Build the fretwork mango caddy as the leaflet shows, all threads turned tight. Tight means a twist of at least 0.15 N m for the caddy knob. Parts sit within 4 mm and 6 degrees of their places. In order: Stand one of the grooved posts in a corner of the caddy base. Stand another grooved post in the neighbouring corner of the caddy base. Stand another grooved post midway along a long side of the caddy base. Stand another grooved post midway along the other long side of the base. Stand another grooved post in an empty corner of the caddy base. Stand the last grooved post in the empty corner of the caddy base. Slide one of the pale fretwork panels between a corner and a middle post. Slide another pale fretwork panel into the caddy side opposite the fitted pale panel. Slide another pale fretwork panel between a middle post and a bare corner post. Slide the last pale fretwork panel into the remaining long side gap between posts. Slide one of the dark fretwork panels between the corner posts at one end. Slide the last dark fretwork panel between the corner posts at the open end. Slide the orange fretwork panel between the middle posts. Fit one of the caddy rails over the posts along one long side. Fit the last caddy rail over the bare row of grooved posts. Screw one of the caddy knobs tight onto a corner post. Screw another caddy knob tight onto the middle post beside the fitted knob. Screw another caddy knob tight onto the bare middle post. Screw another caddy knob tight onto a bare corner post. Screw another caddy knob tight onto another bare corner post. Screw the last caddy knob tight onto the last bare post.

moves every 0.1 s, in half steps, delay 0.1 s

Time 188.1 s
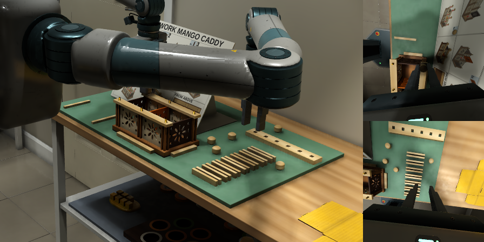C522 R550644610500600500567500426038e545583525 L478654693500600501563500577024e412573744

L497500501500656500500e498514504
L498500499500656500500
L498500499500654500500
L498500499500654500500e499508502
L498500499500654500500
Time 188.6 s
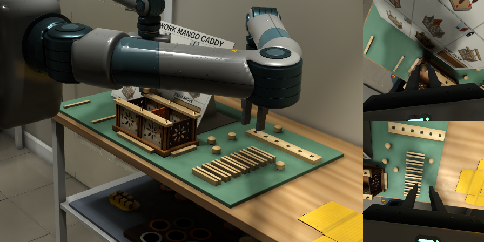C522 R550644610500600500567500426038e545583525 L478654693500600501599500484024e412575744

L498500499498656499500
L498500499498656499500
L497500501498656499500e499512502
L496500500498656499500
L496500500500654500500
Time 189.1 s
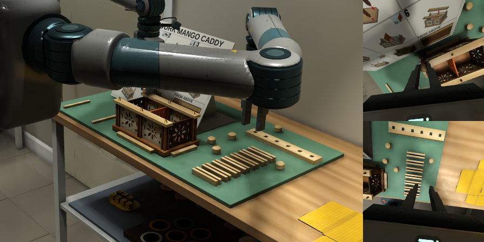C522 R550644610500600500567500426038e545583525 L478654693500600500525500403024e411577745

L496500498500648500500e499510502
L498500499500608500500
L498500499500564500500
hold
hold
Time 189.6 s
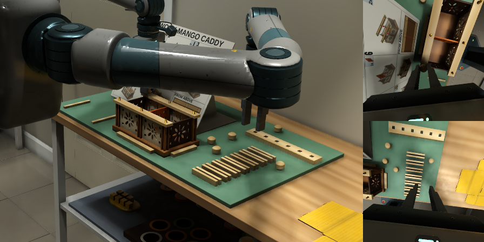C522 R550644610500600500567500426038e545583525 L478654693500600501451501413024e411578745

hold
hold
L497500501498500499510
L497500501498500499507
hold
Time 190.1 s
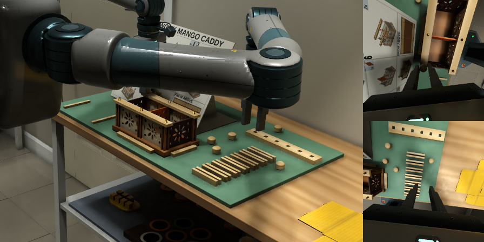C522 R550644610500600500567500426038e545583525 L478654693500600501449500414034e411578745

hold
L498498499500494500500
L496498498500460500500
L498498499500420500500e504494497
L497496501500388500500
